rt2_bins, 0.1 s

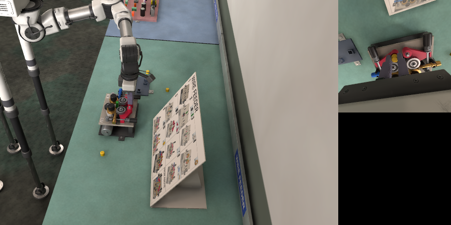R 694 -254 101, 0 1 -100, 1 -100 -1, 15. Base. Camera 832 -1269 1016, 2 72 -69, 100 4 7

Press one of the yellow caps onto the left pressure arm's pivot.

0 128 128 125 128 128 128 255 128 128 128
